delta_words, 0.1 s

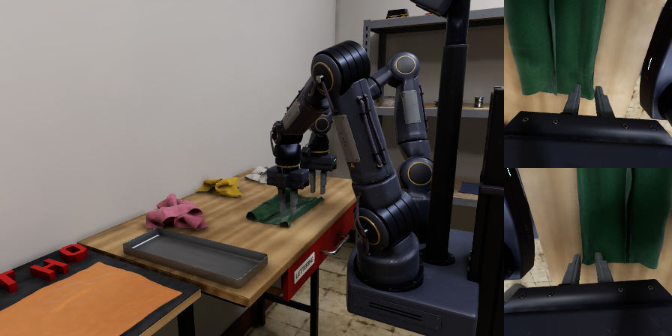R 210 374 1204, 0 100 -1, -86 0 52, 24. L 92 375 1022, 0 100 0, 86 0 -51, 23. Base. Camera 1219, -1 24 97, 100 3 0

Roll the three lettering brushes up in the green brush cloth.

R right 1 down 10 near 2 tipaway 0 L right 2 down 11 tipaway 0 B500500500
